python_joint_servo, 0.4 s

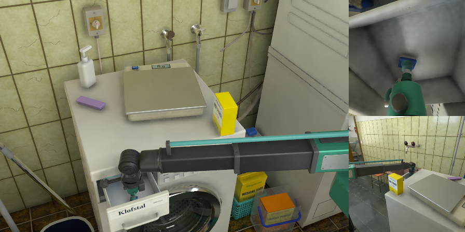R joints -71 84 207 207 0 -84 -23, 334 844 902, 0 0 -100, 100 8 0, 0. Torso joints 686. Camera -473 951 1914, 75 -24 -62, -30 -95 1
arm.servo_j([-1.246, 1.468, 0.207, 0.207, -0.001, -1.464, -0.402])
arm.gripper.move(0.000)
torso.move(0.686)

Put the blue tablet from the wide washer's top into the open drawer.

arm.servo_j([-1.247, 1.467, 0.207, 0.207, -0.001, -1.463, -0.401])
arm.gripper.move(0.040)
